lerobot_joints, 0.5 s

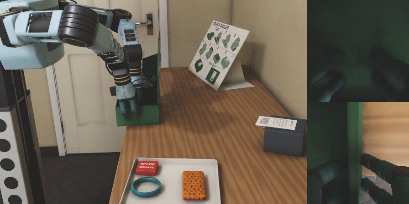R joints 99 38 -125 121 -108 56 -4, 390 -105 41, 13 9 -99, 5 -99 -9, 4, tips 19 -11 130, 19 9 131, -19 10 130, -19 -11 131. L joints 78 28 -104 105 -106 74 -8, 394 56 18, 0 0 -100, 3 -100 0, 40, tips 19 28 131, 19 -28 131, -19 -28 131, -19 31 131. Torso joints 721. Base. Camera 530 -1318 534, -5 94 -34, 100 3 -5
{"right_j1.pos": 98.9, "right_j2.pos": 37.6, "right_j3.pos": -124.7, "right_j4.pos": 120.9, "right_j5.pos": -108.2, "right_j6.pos": 55.5, "right_j7.pos": -4.5, "right_grip.pos": 3, "right_thumb_x.pos": 18.6, "right_thumb_y.pos": -10.6, "right_thumb_z.pos": 130.2, "right_index_x.pos": 18.6, "right_index_y.pos": 9.5, "right_index_z.pos": 130.6, "right_middle_x.pos": -18.6, "right_middle_y.pos": 9.5, "right_middle_z.pos": 130.4, "right_ring_x.pos": -18.6, "right_ring_y.pos": -10.5, "right_ring_z.pos": 130.7, "left_j1.pos": 77.6, "left_j2.pos": 27.9, "left_j3.pos": -103.6, "left_j4.pos": 104.8, "left_j5.pos": -106.2, "left_j6.pos": 74.3, "left_j7.pos": -7.7, "left_grip.pos": 35, "left_thumb_x.pos": 18.6, "left_thumb_y.pos": 27.5, "left_thumb_z.pos": 131.3, "left_index_x.pos": 18.6, "left_index_y.pos": -28.3, "left_index_z.pos": 131.1, "left_middle_x.pos": -18.6, "left_middle_y.pos": -27.9, "left_middle_z.pos": 131.2, "left_ring_x.pos": -18.6, "left_ring_y.pos": 30.5, "left_ring_z.pos": 131.4, "t1.pos": 720.7, "forward.pos": 0.0, "left.pos": 0.0, "turn_left.pos": 0.0}

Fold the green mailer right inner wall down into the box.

{"right_j1.pos": 99.4, "right_j2.pos": 40.2, "right_j3.pos": -125.3, "right_j4.pos": 121.3, "right_j5.pos": -108.3, "right_j6.pos": 55.5, "right_j7.pos": -4.6, "right_grip.pos": 0, "right_thumb_x.pos": 18.6, "right_thumb_y.pos": 1.2, "right_thumb_z.pos": 125.1, "right_index_x.pos": 18.6, "right_index_y.pos": -9.8, "right_index_z.pos": 121.0, "right_middle_x.pos": -18.6, "right_middle_y.pos": -6.3, "right_middle_z.pos": 122.5, "right_ring_x.pos": -18.6, "right_ring_y.pos": 8.1, "right_ring_z.pos": 121.3, "left_j1.pos": 78.1, "left_j2.pos": 26.0, "left_j3.pos": -102.8, "left_j4.pos": 104.6, "left_j5.pos": -105.3, "left_j6.pos": 75.4, "left_j7.pos": -8.3, "left_grip.pos": 36, "left_thumb_x.pos": 18.6, "left_thumb_y.pos": 27.7, "left_thumb_z.pos": 130.3, "left_index_x.pos": 18.6, "left_index_y.pos": -28.6, "left_index_z.pos": 131.3, "left_middle_x.pos": -18.6, "left_middle_y.pos": -28.9, "left_middle_z.pos": 131.1, "left_ring_x.pos": -18.6, "left_ring_y.pos": 28.0, "left_ring_z.pos": 131.1, "t1.pos": 720.9, "forward.pos": 0.1, "left.pos": 0.0, "turn_left.pos": 0.0}
